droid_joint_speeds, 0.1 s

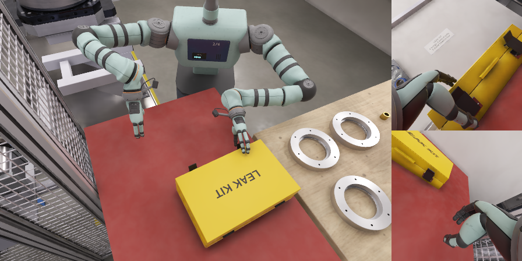R joints 96 80 -71 112 -126 78 -150, 556 -232 123, 0 0 -100, 99 14 0, 35, tips 13 16 104, 18 63 105, 4 63 105. L joints 78 51 -74 123 41 -124 140, 574 134 68, 66 15 -74, -72 -17 -68, 81, tips 15 8 103, 18 -90 104, 3 -89 106. Torso joints 194. Base. Camera 1039 -32 792, -59 0 -81, -5 100 3

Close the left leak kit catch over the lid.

[-0.01, 0.00, 0.00, 0.00, -0.01, -0.01, 0.01, 0.26, 0.000, -0.055, 0.000, 0.000, 0.057, 0.000, 0.000, 0.057, 0.000, 0.03, 0.01, 0.06, 0.29, 0.33, -0.32, 0.14, 0.00, 0.000, 0.000, 0.000, 0.000, 0.000, 0.000, 0.000, 0.000, 0.000, 0.004, 0.000, 0.000, 0.00]
